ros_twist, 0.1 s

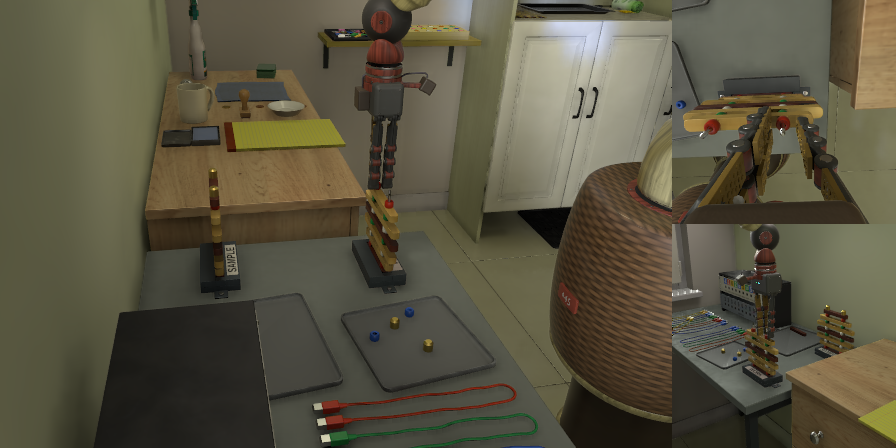R 502 -216 958, -1 0 -100, 6 -100 -1, 26. Base. Camera 735 781 1384, -14 -88 -46, -99 14 3

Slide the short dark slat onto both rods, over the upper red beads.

twist: {linear: {x: 0.004, y: 0.001, z: 0.031}, angular: {x: 0.00, y: 0.00, z: 0.00}}
gripper: {position: 0.026}
cmd_vel: {linear: {x: 0.000, y: 0.000}, angular: {z: 0.00}}
